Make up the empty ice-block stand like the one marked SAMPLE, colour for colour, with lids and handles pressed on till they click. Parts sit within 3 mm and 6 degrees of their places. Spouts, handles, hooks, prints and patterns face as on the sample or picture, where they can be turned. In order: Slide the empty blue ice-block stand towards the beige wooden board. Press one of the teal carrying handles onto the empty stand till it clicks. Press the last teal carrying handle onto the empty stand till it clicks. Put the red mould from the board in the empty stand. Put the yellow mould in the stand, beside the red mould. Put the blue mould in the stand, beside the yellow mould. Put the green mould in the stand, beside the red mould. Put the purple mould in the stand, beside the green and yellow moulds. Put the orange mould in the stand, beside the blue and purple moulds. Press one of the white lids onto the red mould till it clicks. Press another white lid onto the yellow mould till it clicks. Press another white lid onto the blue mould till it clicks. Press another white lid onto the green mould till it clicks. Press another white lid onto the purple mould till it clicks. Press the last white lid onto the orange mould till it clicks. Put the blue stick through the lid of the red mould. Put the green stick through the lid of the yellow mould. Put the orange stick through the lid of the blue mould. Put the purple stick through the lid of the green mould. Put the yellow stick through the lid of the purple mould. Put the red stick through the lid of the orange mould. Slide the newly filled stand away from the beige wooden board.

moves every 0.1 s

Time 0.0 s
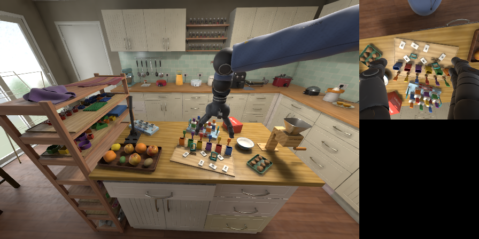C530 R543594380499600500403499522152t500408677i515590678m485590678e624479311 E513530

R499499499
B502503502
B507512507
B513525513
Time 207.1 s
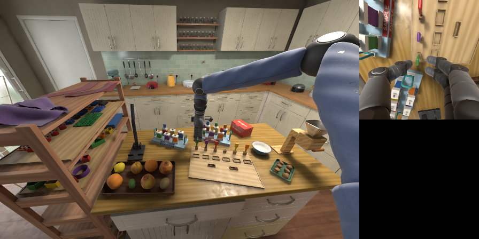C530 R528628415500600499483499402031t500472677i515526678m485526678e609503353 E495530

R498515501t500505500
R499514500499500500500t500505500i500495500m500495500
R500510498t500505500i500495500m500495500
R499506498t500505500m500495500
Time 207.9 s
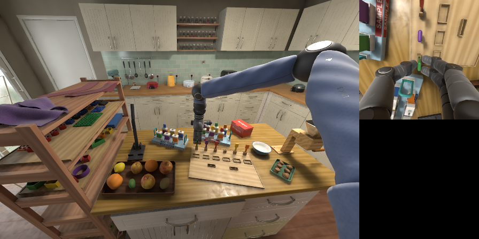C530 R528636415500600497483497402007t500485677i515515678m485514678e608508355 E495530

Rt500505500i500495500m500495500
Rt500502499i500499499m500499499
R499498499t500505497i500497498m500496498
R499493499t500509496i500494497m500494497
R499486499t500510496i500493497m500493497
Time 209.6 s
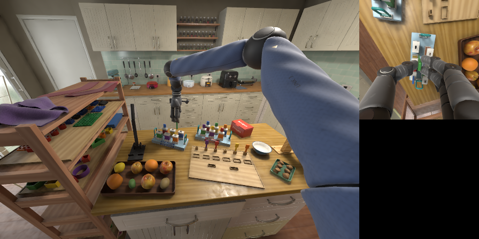C530 R491607439500600496467496406003t500487676i515513678m485512678e564499362 E495530

R476503515501502500500
R485504508
R494502503
hold
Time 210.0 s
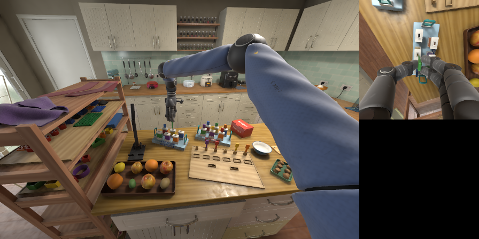C530 R484609444500600496466496406003t500487676i515513678m485512678e555503364 E495530

hold
hold
hold
R499500500498497501500
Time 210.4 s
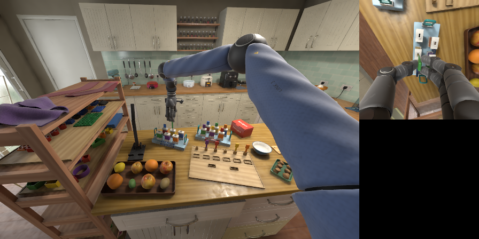C530 R484609444499600497466497406003t500487676i515513678m485512678e555503364 E495530

R500502500496495503500
R500504500497496502500
R500505499
R499505498
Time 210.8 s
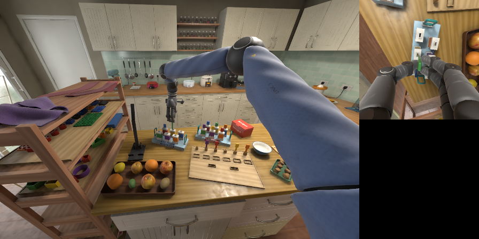C530 R484611445497600493471492405003t500487676i515513678m485512678e554504365 E495530

R499504498500500500500
R499498498
hold
hold
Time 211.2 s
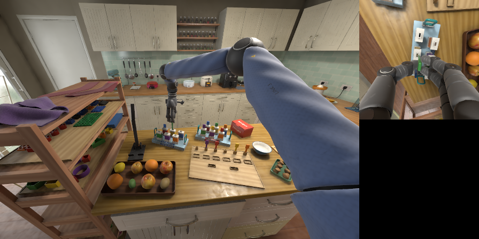C530 R484611445497600493471492405003t500487676i515513678m485512678e554505365 E495530

R500499499
hold
hold
R499496499
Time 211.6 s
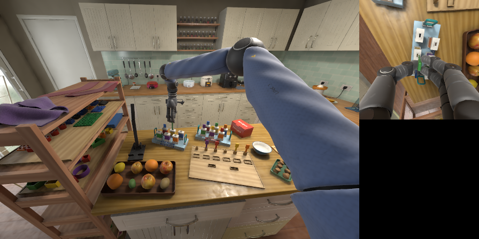C530 R484612445497600493471492405003t500487676i515513678m485512678e555505365 E495530

R499494499
R499493498
R499494498
hold
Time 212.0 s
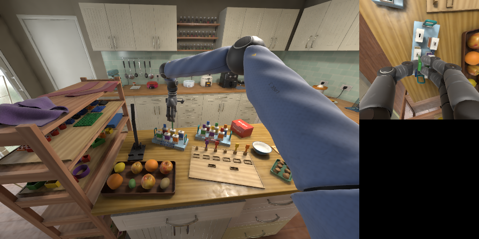C530 R484610445497600493471492405003t500487676i515513678m485512678e554504364 E495530

hold
hold
hold
hold
R499500498502499499500
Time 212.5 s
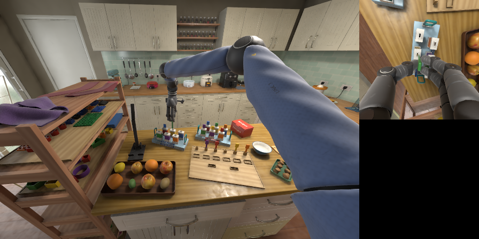C530 R484609445497600493471492405003t500487676i515513678m485512678e554504364 E495530

R499502498504499498500
R499503498503499498500
R499504498
R499505499
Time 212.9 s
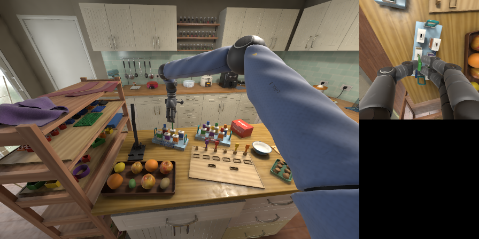C530 R484612445499600496472496404003t500487676i515513678m485512678e555504365 E495530

R500505499
R500504498
R499503498
R499501498
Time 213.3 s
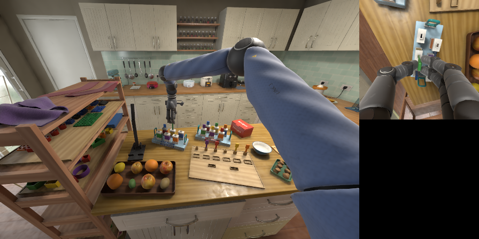C530 R484614445499600496472496404003t500487676i515513678m485512678e555505365 E495530

hold
R499499499
hold
hold
R499499498
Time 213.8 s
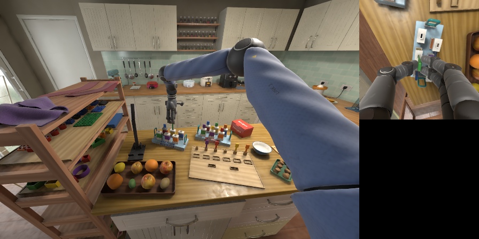C530 R484614445499600496472496404003t500487676i515513678m485512678e555505365 E495530

R499505498
R499512498
R499518499
R499520499
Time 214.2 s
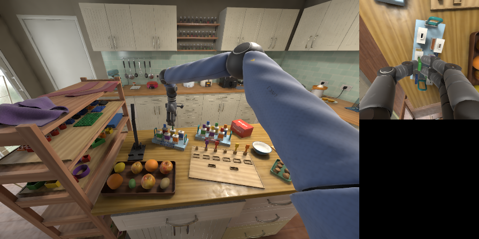C530 R484620445499600496472496404003t500487676i515513678m485512678e556508366 E495530

R499519498
R499514498
R499508498
R499504498
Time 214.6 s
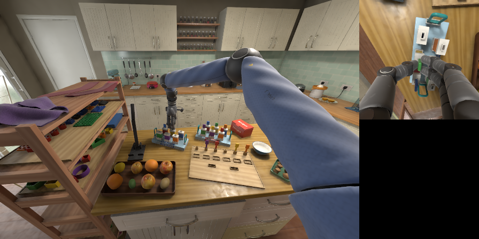C530 R484626445499600496472496404003t500487676i515513678m485512678e556512368 E495530

hold
R499499499
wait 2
Rt500506497i500495498m500494498
R499498498t500502499i500498499m500498499
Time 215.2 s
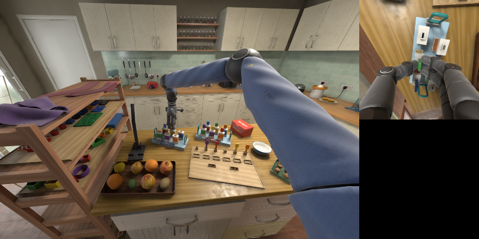C530 R484626445499600496472496404003t500487676i515513678m485512678e556512368 E495530

R499497498t500499500i500501500m500501500
Rt500498500i500502500m500502500
Rt500497500i500503500m500503500
Rt500496500i500504500m500504500
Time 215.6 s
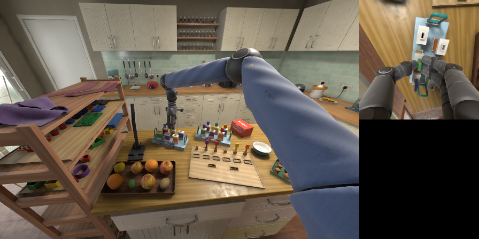C530 R484626445499600496472496404009t500484676i515516678m485515678e556512368 E495530

Rt500487500i500512500m500512500
Ri500510500
hold
hold
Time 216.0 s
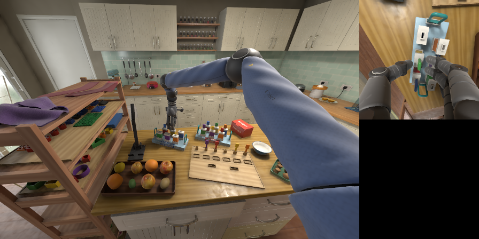C530 R484626445499600496472496404031t500472677i515526678m485526678e556512368 E495530

R499492499
R500485499
R506480497
R515480493
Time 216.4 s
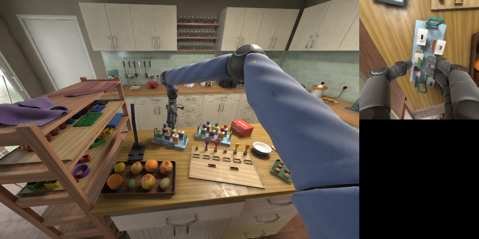C530 R486620444499600496472496404032t500472676i515526678m485526678e558509367 E495530

R530484488e529486493
R545490483500499500500
R555493480
R558495478500499500500
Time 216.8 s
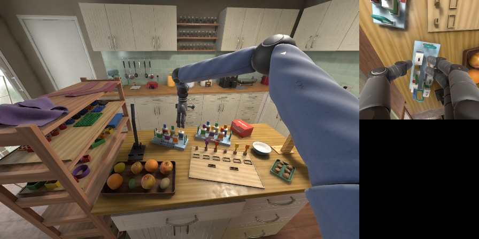C530 R505617437499600497473497404032t500472676i515526678m485526678e576503363 E495530

R559496478500498500500
R559497477500498499500e553494482
R559497477500498499500e551495480
R559497477500498499500e551497478
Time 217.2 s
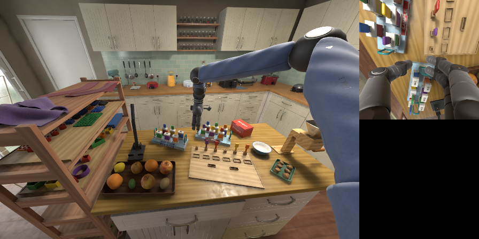C530 R531616428500600498476498403032t500472676i515526678m485526678e601500354 E495530

R560498478500498500500e551499476
R559498478500498500500
R559498478500498499500
R559499477500498499500
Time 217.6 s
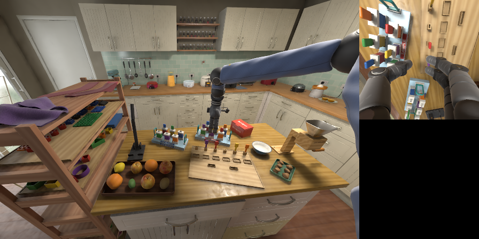C530 R556616420500600499479499402032t500472676i515526678m485526678e623499343 E495530

R559500477500498499500e545504470
R559501478e542504469
R559502478500499499500e541507468
R559504478500498499500e542512467
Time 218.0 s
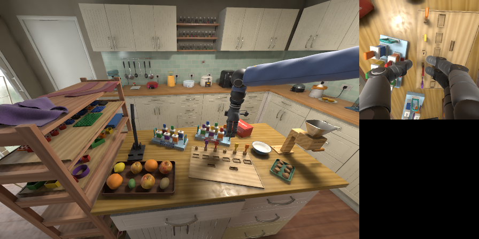C530 R582617411500600500481500402032t500472676i515526678m485526678e643501328 E495530

R559506478e540515467
R557509478500499499500e537516468
R550514481500499499500e531517473
R539517485500499499500e524517480
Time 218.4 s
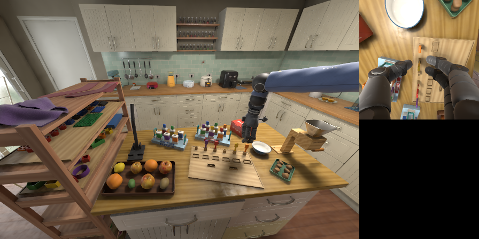C530 R605623403500600501483501401032t500472676i515526678m485526678e659508314 E495530

R523518490e514515490
R509513495e506509497
R502507498
hold
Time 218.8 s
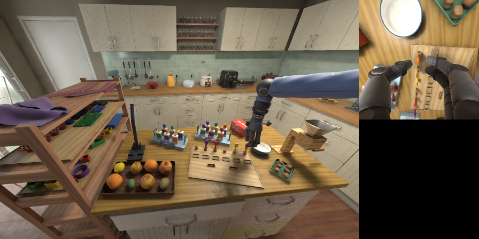C530 R610628401500600500483500401032t500472676i515526678m485526678e663511311 E495530

R499498498
hold
hold
hold
hold
